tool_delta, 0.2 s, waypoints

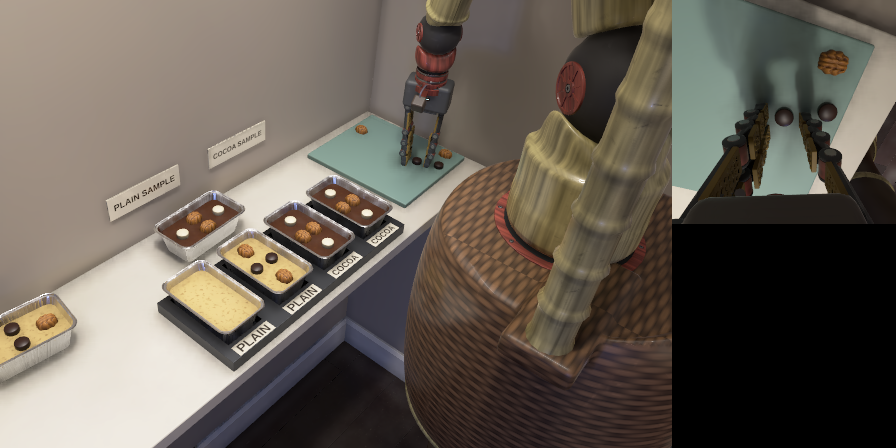R 228 761 1161, 0 100 0, 94 0 -33, 33. Base. Camera 796, 4 64 77, 100 -7 0

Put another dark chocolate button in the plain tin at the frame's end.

R500500500500500500485 B500500500
